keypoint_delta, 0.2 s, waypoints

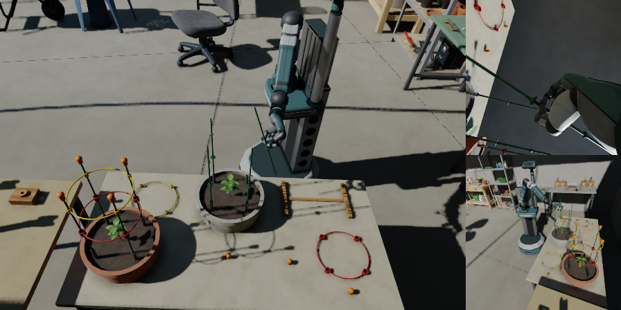R 146 913 954, -69 39 -61, 58 -23 -79, 0, tips 18 37 106, 19 52 108, 6 45 63. Base. Camera 1911, 1 71 70, 100 -2 0

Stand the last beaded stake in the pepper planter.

R472495508480469508486472500t500506497i501494497m500500500
